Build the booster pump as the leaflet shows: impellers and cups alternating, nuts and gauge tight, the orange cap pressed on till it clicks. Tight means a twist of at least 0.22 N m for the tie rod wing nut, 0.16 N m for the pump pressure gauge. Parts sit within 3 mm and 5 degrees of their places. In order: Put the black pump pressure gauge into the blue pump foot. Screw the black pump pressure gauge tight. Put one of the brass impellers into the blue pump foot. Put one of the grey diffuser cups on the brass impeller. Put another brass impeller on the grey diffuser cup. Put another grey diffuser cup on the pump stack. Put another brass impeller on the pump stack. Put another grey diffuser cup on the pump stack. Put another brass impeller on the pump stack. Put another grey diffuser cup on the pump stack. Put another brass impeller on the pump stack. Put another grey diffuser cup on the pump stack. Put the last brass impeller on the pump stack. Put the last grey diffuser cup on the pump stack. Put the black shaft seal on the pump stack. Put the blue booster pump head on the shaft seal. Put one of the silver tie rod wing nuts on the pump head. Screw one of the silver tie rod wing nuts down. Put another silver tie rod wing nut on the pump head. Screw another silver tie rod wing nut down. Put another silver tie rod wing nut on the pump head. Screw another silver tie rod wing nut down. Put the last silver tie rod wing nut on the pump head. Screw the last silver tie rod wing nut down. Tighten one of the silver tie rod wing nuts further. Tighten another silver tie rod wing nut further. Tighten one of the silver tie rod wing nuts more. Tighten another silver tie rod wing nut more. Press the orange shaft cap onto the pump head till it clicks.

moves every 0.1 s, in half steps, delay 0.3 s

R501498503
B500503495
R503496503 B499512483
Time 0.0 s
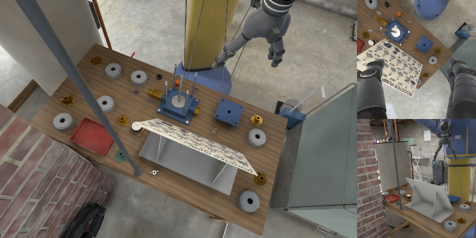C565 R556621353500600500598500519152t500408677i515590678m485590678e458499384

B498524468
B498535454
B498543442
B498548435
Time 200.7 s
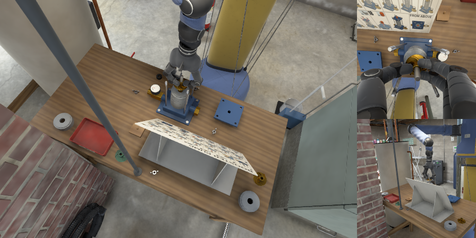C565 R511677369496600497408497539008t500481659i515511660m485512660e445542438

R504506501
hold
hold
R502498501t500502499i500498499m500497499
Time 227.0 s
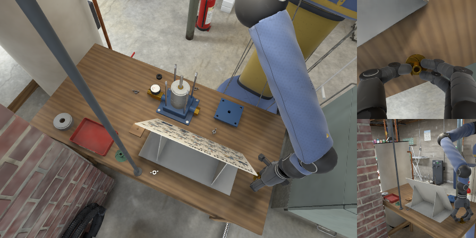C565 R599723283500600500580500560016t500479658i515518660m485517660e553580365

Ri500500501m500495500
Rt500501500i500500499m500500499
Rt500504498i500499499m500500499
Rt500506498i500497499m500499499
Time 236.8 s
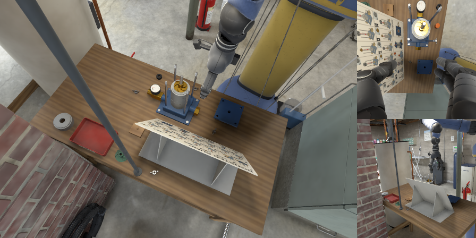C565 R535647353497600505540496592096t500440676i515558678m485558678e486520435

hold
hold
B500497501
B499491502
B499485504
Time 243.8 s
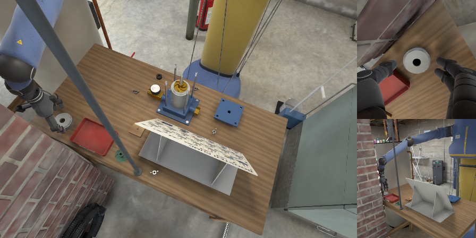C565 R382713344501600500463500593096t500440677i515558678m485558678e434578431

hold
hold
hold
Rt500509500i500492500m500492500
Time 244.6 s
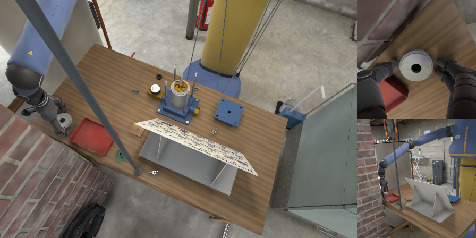C565 R381720344500600500463500593093t500442677i515558678m485557678e438584429

R505498504t500520497i500486499m500485499
Rt500528494i500478497m500478497
Rt500523495i500482498m500480497
R505494504t500522494i500481498m500479496
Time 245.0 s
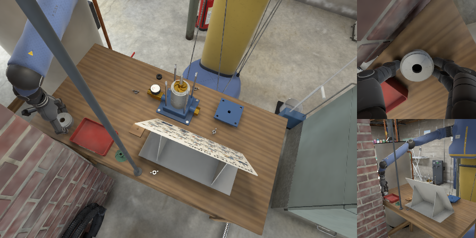C565 R381721344500600500463500593075t500451676i515550677m485548677e438584429

R507486505t500520495i500482498m500480497
R511470506500502500500t500519495i500483498m500481497
R522454508500504500500i500485498m500483497
R543442512500506500500t500518496
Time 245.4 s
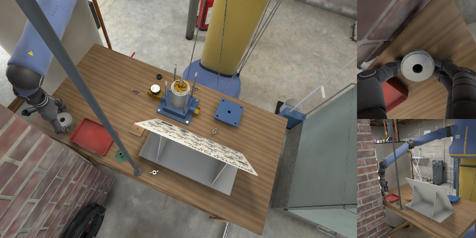C565 R381720344500600500463500593070t500454676i515547678m485547677e437583430

R560432516500510500500i500486499m500484498
R581428518500514500500t500517497i500487499
R597430520501516498500m500485498
R608432519501518498500
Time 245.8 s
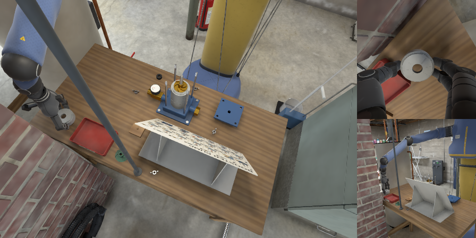C565 R389709345499600500468500595070t500454675i515546678m485547677e426570439

R610434520501520498500
R612434521503520497500
R609434522503518497500
R612436521501518498500
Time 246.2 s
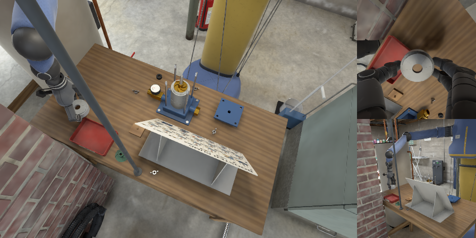C565 R408696349498600499479501598070t500454675i515547678m485547677e418561447

R612436521501520498500
R610434520503520497500e505476493
R610434520503518497500e510458485
R613434519503518499500e517446477
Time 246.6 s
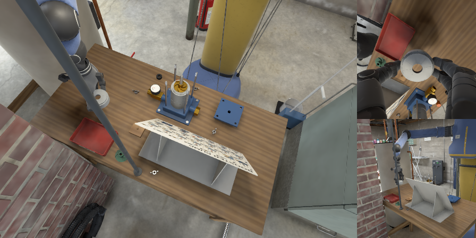C565 R432682354498600499494501600070t500454675i515547678m485547677e414554454

R614436520503520499500e521450474
R612440521503520499500e527446469
R610434520503518499500e527448469
R614444522503518499500e532446465
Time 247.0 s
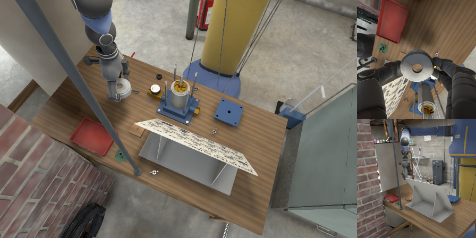C565 R456669358499600499508501600070t500454675i515547678m485547677e415544452

R614456522503520499500e539448459
R616470522503520499500e538472457
R618486521503518499500e534498455
R608498519503516499500e535512453
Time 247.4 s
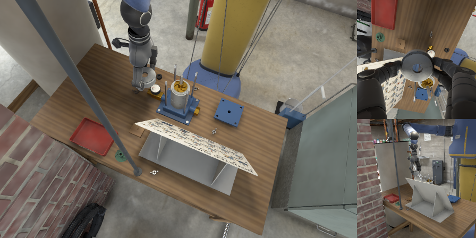C565 R480656363499600499523501597070t500454675i515547678m485547677e421532447

R590504517501514498500e529512462
R568506513501510498500
R543504510501506498500
R523500507
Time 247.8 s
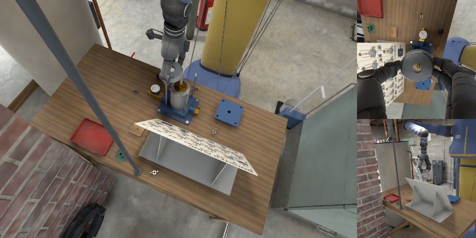C565 R503654367499600500536501593070t500454675i515547678m485547677e429528437

R511498504
hold
hold
R503500499502500501500
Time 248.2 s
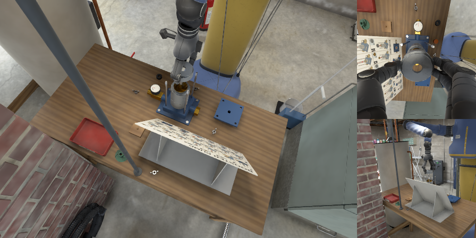C565 R511655369500600500540500592070t500454675i515547678m485547677e433530432

R503506499
R501516498504500500500
R501528496504500500500
R501544496504500500500
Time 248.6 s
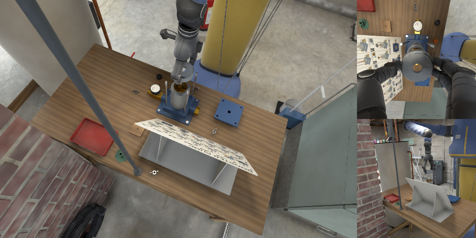C565 R512656369500600501540499592070t500454675i515547678m485547677e433530431

R503556499
R502558501e507538488
R501552503500500500500
R502536501
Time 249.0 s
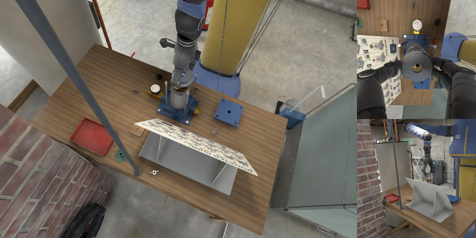C565 R511664368500600504540496592070t500454675i515547678m485547677e435535429

R504522501
R504508501
R504500501
hold
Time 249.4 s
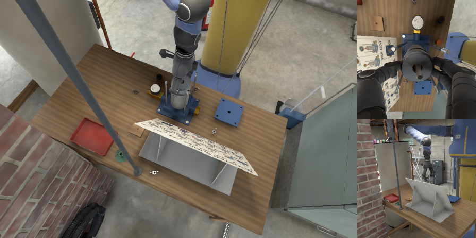C565 R511675368500600505540495592070t500454675i515547678m485547677e436542427

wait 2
R503500503
R502504505499500502500
R503506503
R504496501
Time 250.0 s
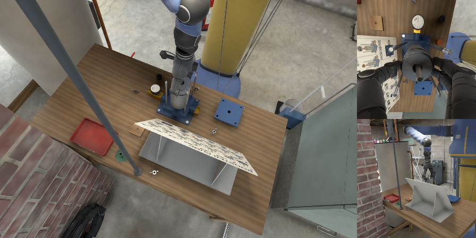C565 R511676368500600505540496592070t500454675i515547678m485547677e436543427

hold
hold
hold
hold
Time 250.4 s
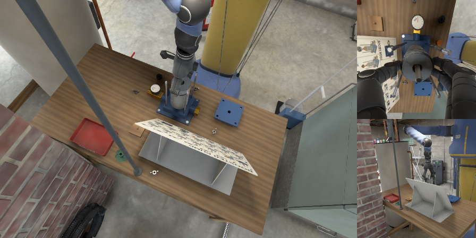C565 R511676369500600504540496592070t500454675i515547678m485547677e436543426

Rt500516498i500487498
hold
R504498501
R503500499
R504502500
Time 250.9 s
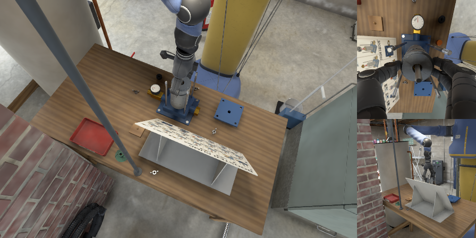C565 R511676369500600504540496592070t500453675i515546678m485546677e436543426

R506500502
R505500504
R504500506
R502500505
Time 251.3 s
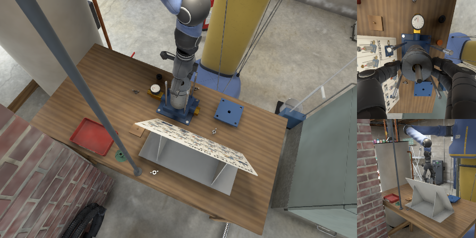C565 R511677368500600504540496592070t500453676i515546678m485546677e436544426

R500500504t500518497
R499502502
hold
R500502500
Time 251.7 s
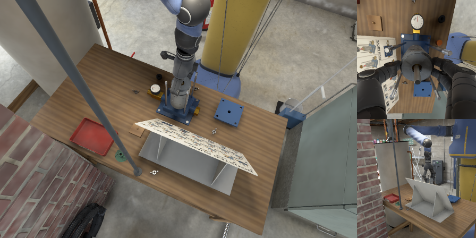C565 R511677369500600504540496592070t500453676i515546678m485546677e436544426

R501500498
R503500497
hold
R506500500
R507498503
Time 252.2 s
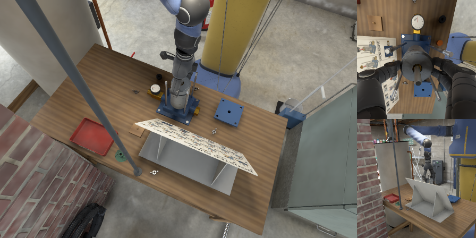C565 R511677369500600504539497592070t500453676i515546678m485546677e436544427

R507498505
R504500506
R502500505
R500500504
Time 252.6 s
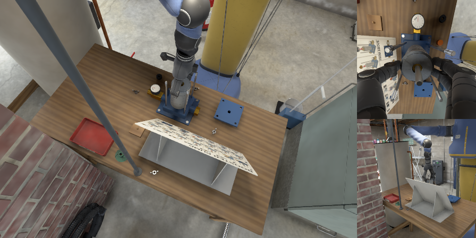C565 R511678369500600504540496592070t500453676i515546678m485546677e436545426

R499502504
R499500502
R500500500
R501500498
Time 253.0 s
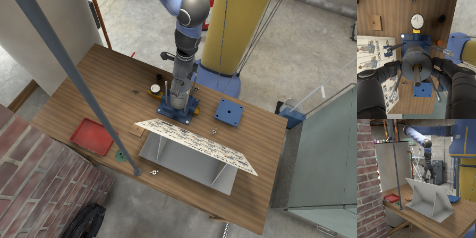C565 R511678369500600504540496592070t500453676i515546678m485546677e436545426

R503500497
R505500498
hold
R503500503
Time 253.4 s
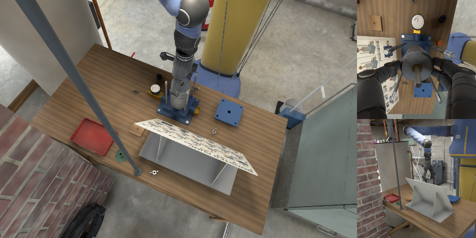C565 R511678369500600504539497592070t500453676i515546678m485546677e436545427

hold
R503500503
hold
hold
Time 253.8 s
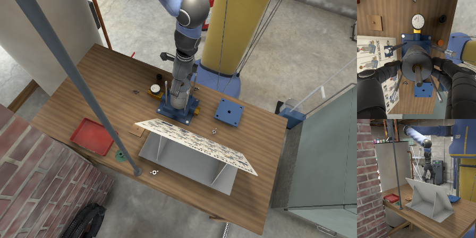C565 R511678369499600504540497592070t500453676i515546678m485546677e436545426

R504502501
R504506501501500498500
R502508501
R502496501500500500500
R503496503
R504498501502500501500
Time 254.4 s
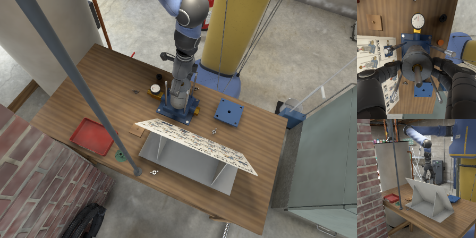C565 R511679369500600503540497592070t500454675i515546678m485546677e435545427

hold
hold
hold
hold
